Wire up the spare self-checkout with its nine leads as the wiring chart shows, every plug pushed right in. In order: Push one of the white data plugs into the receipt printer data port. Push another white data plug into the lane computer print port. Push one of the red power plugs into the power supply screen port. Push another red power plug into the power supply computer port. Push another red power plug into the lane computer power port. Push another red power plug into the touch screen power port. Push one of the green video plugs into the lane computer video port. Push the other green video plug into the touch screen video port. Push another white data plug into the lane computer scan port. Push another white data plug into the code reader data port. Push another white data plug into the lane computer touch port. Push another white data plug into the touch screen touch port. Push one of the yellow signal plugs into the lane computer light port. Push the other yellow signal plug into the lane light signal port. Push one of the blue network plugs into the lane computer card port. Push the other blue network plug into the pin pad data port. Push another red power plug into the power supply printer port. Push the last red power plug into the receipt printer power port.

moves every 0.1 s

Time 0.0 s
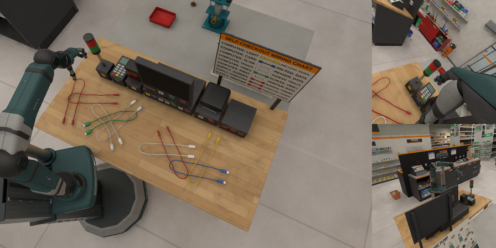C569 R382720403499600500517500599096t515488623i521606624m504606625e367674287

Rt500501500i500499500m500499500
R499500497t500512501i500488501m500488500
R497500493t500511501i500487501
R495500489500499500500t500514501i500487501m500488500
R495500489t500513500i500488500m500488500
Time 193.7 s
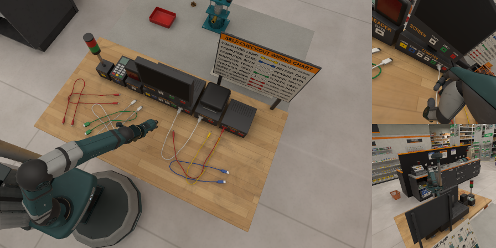C569 R454787352499600502574499567013t517527606i518566608m506544575e383683278

R499500501 B500500561
B500500570
B500500575
B500500577
R499499500 B500500575
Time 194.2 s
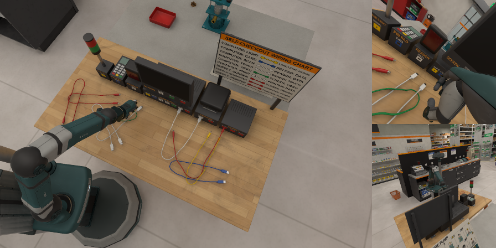C569 R425787378499600502555499584013t517527606i518566608m506544575e377683288

B500500570
R500500500 B500500562
B500500551
B500500537
R501499499 B500500522
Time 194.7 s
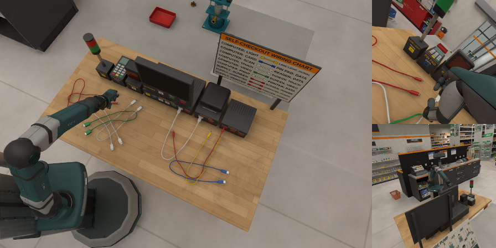C569 R402787392498600502538499592013t517527606i518566608m506544575e370683295

hold
R501500499
hold
hold
hold
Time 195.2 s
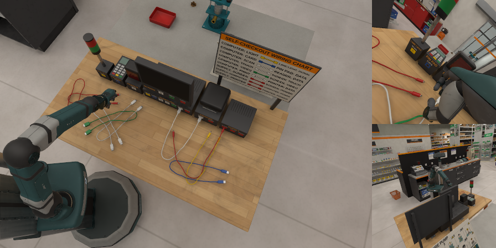C569 R401787392499600502538499593013t517527606i518566608m506544575e369683296

R501504506500497498500
R501509514499494496500
R502517524498490494500
R503521531497487492500
R503523535497486491500
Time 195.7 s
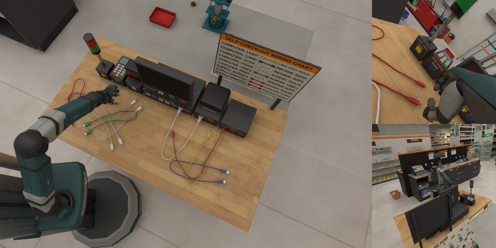C569 R403794402508600498523500597013t517527606i518566608m506544575e371689304

R503523534498487491500
R501518527499489493500
R500512518500492495500
R500505509
hold
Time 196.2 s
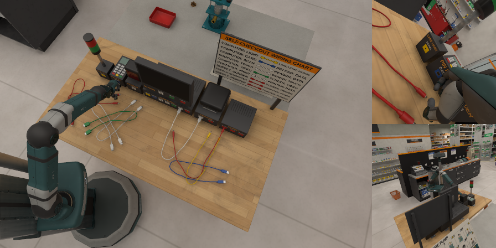C569 R404801413517598498509500600013t517527606i518566608m506544575e373698315

R500500500500500500500
hold
hold
R495504500500499500500
R490508500
R488512500500498500500
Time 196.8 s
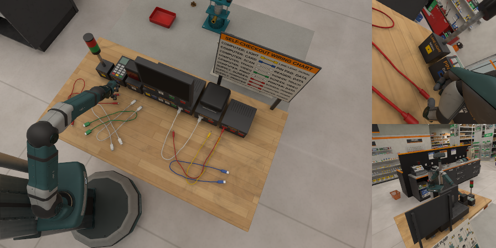C569 R401803413517599498507500600013t517527606i518566608m506544575e373699316

R490513500
R493514500
R496513500500499500500
R499513500
R500511500
